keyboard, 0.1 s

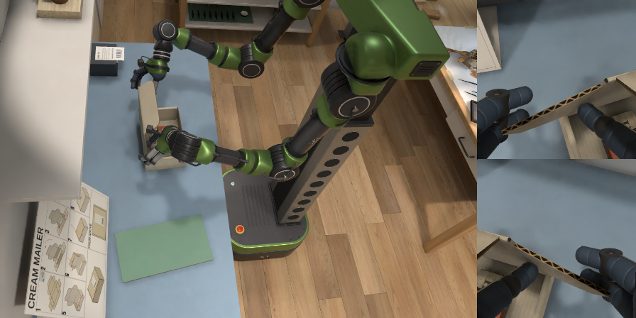R -177 1147 973, -53 78 -33, -55 -2 83, 34, tips 0 -25 143, 12 25 145, -12 28 145. L -120 1148 720, -62 78 8, 14 2 99, 41, tips 0 28 144, 12 -29 146, -12 -32 146. Base. Camera 1313, 14 84 53, 99 -17 0

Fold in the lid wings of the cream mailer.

R> d1 w1 e1 x18 thumb 0 3 -1 index 0 -2 -1 middle 0 -2 0 L> d2 q1 x15 thumb 0 -2 -1 index 0 1 0 middle 0 2 0
